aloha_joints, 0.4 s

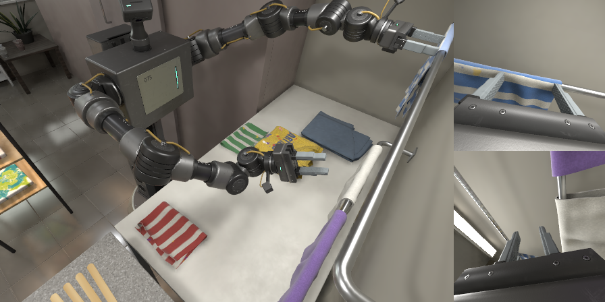R joints 93 11 -125 72 57 -53 -12, 795 -57 1183, 89 17 42, 42 8 -91, 40. L joints 121 20 -119 40 -16 -4 -59, 896 307 1409, 100 -7 0, -7 -100 0, 98. Torso joints 689. Base. Camera 821 -550 1649, -39 58 -72, 81 59 4
[2.115, 0.355, -2.080, 0.706, -0.279, -0.075, -1.029, 0.90, 1.626, 0.200, -2.177, 1.261, 0.988, -0.920, -0.212, 0.36, 0.689, 0.000, 0.000, 0.000]

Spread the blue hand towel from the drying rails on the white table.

[2.118, 0.299, -2.059, 0.737, -0.318, -0.148, -1.004, 0.90, 1.624, 0.200, -2.176, 1.256, 0.983, -0.917, -0.207, 0.36, 0.689, 0.000, 0.000, 0.000]
